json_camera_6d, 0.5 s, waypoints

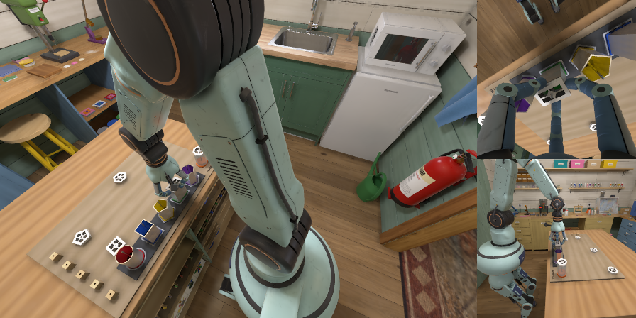R -230 95 638, 1 62 78, -99 10 -7, 35, tips 0 -27 146, 21 12 146, -23 12 146. Base. Camera 669, 0 -62 -78
{"arm": {"position": [-0.230, 0.095, 0.638], "rotation": [0.126, 0.777, -0.616, -0.992, 0.105, -0.071], "gripper": 0.035, "thumb": [0.000, -0.027, 0.146], "index": [0.021, 0.012, 0.146], "middle": [-0.023, 0.012, 0.146]}, "base": [0.000, 0.000, 0.000]}

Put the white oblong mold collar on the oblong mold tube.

{"arm": {"position": [-0.231, 0.099, 0.642], "rotation": [0.126, 0.778, -0.616, -0.992, 0.104, -0.071], "gripper": 0.021, "thumb": [0.000, -0.024, 0.145], "index": [0.019, 0.011, 0.145], "middle": [-0.020, 0.010, 0.145]}, "base": [0.000, 0.000, 0.000]}
